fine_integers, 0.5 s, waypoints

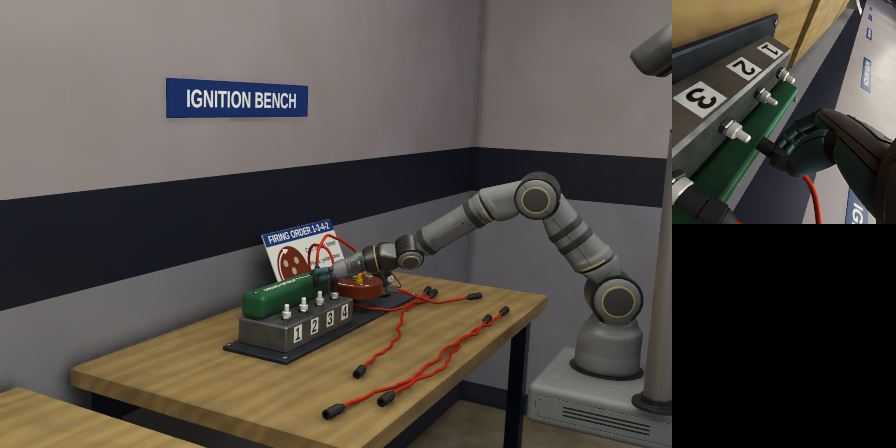R 687 141 147, 92 -25 -31, 27 96 0, 11, tips 13 32 104, 17 55 105, 3 57 105. Base. Camera -188 1631 556, 48 -86 -16, -87 -50 3
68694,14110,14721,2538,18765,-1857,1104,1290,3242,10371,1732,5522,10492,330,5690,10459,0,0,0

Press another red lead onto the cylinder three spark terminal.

68140,13457,13306,2528,18773,-1875,15,1341,4975,9629,1744,4351,10112,357,5302,10291,2,12,1
